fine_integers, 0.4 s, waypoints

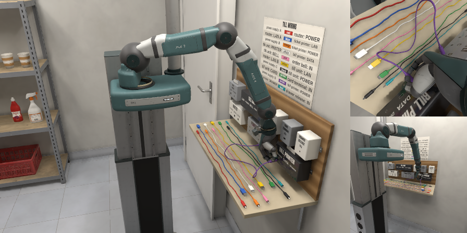R 216 539 953, 63 23 -75, -76 -1 -64, 1, tips 17 35 106, 19 56 108, 7 45 63. Base. Camera 1160 -67 1664, -89 17 -41, 21 98 -3
21635,53876,95328,-18210,16534,-4334,71,1718,3462,10600,1858,5580,10811,665,4485,6283,0,0,0

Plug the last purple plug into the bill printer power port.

21521,54309,95528,-18132,16416,-4157,31,1773,4079,10366,1962,4869,10376,666,4483,6294,3,0,-1
